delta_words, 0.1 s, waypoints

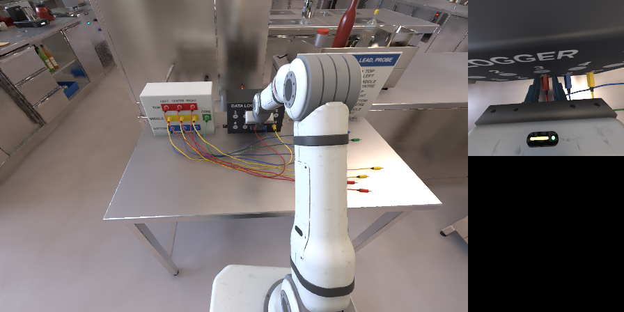R 101 541 715, -3 86 52, 100 1 5, 24. Base. Head 3 46. Camera 591, 0 72 70, 100 0 0

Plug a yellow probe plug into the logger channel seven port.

R right 3 up 11 near 15 tipaway 0 B500500500
